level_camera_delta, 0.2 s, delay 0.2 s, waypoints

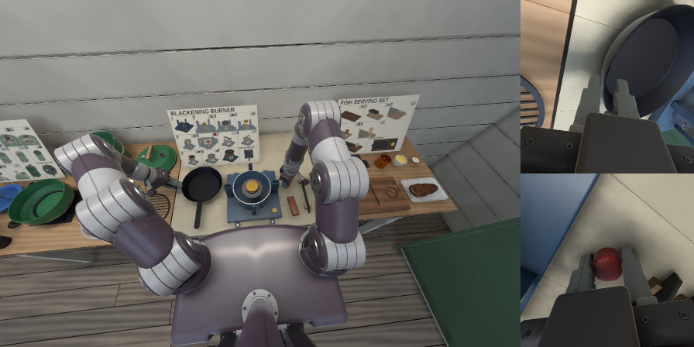R 137 789 418, 0 100 0, 63 0 78, 34. L -395 740 378, 46 88 11, 85 -47 22, 19. Base. Camera 805, 0 86 52, 100 0 0

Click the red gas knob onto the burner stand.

R500488501500501500466 L500500500 B500500500
